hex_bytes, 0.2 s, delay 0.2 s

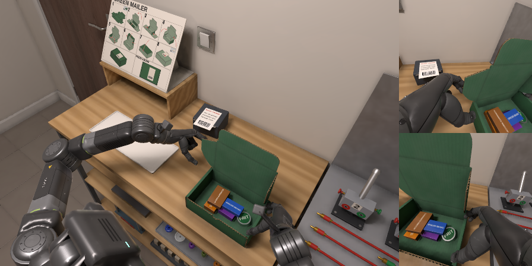R 184 785 380, -40 86 31, 66 4 75, 86, tips 17 -5 124, 24 96 125, 6 97 125, -10 40 66, -21 39 60. L 5 743 598, 57 71 -42, -60 0 -80, 52, tips 15 -13 124, 24 -80 125, 6 -80 125, -10 -40 66, -21 -39 59. Base. Camera 1686, 0 73 69, 100 0 0

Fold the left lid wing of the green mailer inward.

7FA7FF8027FC7FB7F81EC7F880D7FE7F480980080080080080080080080080080080080080080080080074E8008008008008008008008008008008008008008008008007FE7FE
